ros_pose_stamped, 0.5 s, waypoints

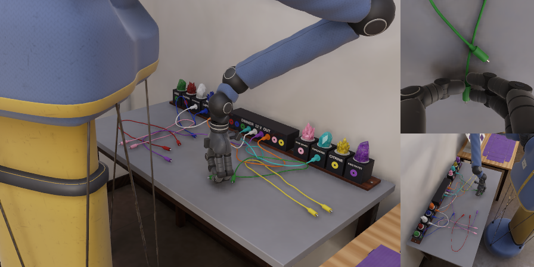R 338 -309 16, 0 0 -100, -74 -67 0, 3, tips 0 -15 157, 15 7 160, -15 14 160. Base. Camera -837 -649 723, 86 30 -41, 34 -94 2
pose: {position: {x: 0.3384, y: -0.3090, z: 0.0155}, orientation: {x: -0.914, y: 0.406, z: -0.001, w: 0.001}}
gripper: {position: 0.0029}
thumb: {thumb_x: 0.0000, thumb_y: -0.0149, thumb_z: 0.1573}
index: {index_x: 0.0152, index_y: 0.0075, index_z: 0.1596}
middle: {middle_x: -0.0152, middle_y: 0.0136, middle_z: 0.1595}
base: {forward: 0.0000, left: 0.0000, turn_left: 0.000}

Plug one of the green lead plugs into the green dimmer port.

pose: {position: {x: 0.3847, y: -0.3002, z: 0.0919}, orientation: {x: -0.808, y: 0.589, z: -0.027, w: 0.017}}
gripper: {position: 0.0000}
thumb: {thumb_x: 0.0000, thumb_y: 0.0067, thumb_z: 0.1430}
index: {index_x: 0.0152, index_y: -0.0121, index_z: 0.1478}
middle: {middle_x: -0.0152, middle_y: -0.0057, middle_z: 0.1489}
base: {forward: 0.0001, left: 0.0000, turn_left: 0.001}
